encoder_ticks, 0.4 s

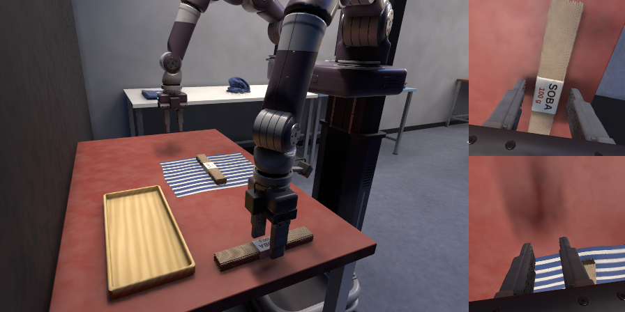R joints 1 52 20 84 0 24 -92, 492 -197 900, 0 0 -100, -100 0 0, 34. L joints 29 62 25 70 1 22 -27, 440 400 825, -1 -1 -100, -5 100 -1, 56. Torso joints 819. Base. Camera 685 785 1174, -38 -85 -36, -92 40 3
2062,2636,2278,3004,2049,2319,1007,34,2382,2757,2336,2849,2056,2303,1741,56,819,0,0,2048

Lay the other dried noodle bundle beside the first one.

2062,2636,2277,3004,2049,2319,1007,34,2381,2773,2337,2837,2056,2295,1741,56,819,0,0,2048
